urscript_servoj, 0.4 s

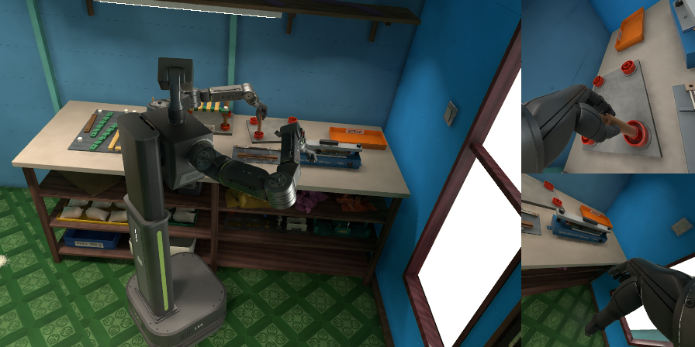R joints 136 79 -119 128 78 -73 50, 451 -301 275, 0 0 -100, 100 0 0, 81, tips 13 -10 103, 18 89 104, 3 90 105, -11 90 102, -24 88 86. L joints 77 37 -72 65 60 -61 29, 700 261 141, 0 -1 -100, -100 0 0, 14, tips 13 -24 105, 18 -50 106, 3 -51 106, -11 -45 102, -24 -46 92. Torso joints 697. Base. Camera -564 -1188 1184, 54 60 -59, 78 -62 8
servoj([2.3683, 1.3860, -2.0764, 2.2349, 1.3664, -1.2751, 0.8737]) # right
rq_move(0) # right
set_thumb([0.013, -0.010, 0.103]) # right
set_index([0.018, 0.089, 0.104]) # right
set_middle([0.003, 0.090, 0.105]) # right
set_ring([-0.011, 0.090, 0.102]) # right
set_little([-0.024, 0.088, 0.086]) # right
servoj([1.3399, 0.6518, -1.2617, 1.1309, 1.0434, -1.0603, 0.5089]) # left
rq_move(210) # left
set_thumb([0.013, -0.024, 0.105]) # left
set_index([0.018, -0.050, 0.106]) # left
set_middle([0.003, -0.051, 0.106]) # left
set_ring([-0.011, -0.045, 0.102]) # left
set_little([-0.024, -0.046, 0.092]) # left
set_torso([0.697])
set_base([0.000, 0.000, 0.0000])

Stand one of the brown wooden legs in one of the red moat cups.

servoj([1.3367, 0.6573, -1.2612, 1.1352, 1.0396, -1.0536, 0.5092]) # left
rq_move(255) # left
set_thumb([0.013, -0.033, 0.102]) # left
set_index([0.017, -0.046, 0.104]) # left
set_middle([0.003, -0.045, 0.104]) # left
set_little([-0.023, -0.046, 0.092]) # left
set_base([0.000, 0.000, 0.0001])
